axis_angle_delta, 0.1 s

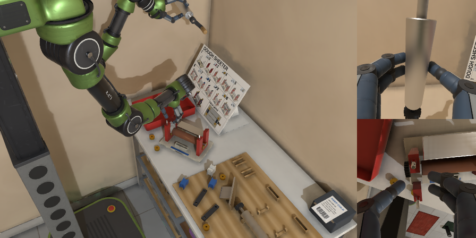R 501 -9 139, 0 0 -100, 42 -91 0, 35, tips 0 -26 146, 12 26 147, -12 26 146. L 658 122 590, 95 -25 -17, -17 4 -99, 29, tips 0 24 144, 12 -22 146, -12 -22 146. Base. Camera -94 -996 1223, 39 61 -69, 84 -55 0

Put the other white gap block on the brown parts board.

right position: 0.0 0.0 -1.7; gripper: 3.5; thumb: 0.0 0.0 0.0; index: 0.0 0.0 0.0; middle: 0.0 0.0 0.0
left position: 0.0 0.0 0.1; rotation: 0.71 -0.71 -0.01 0.1; gripper: 1.4; thumb: 0.0 -3.0 -1.4; index: 0.0 2.4 -0.9; middle: 0.0 2.5 -1.1
base: 0.0 0.0 0.0
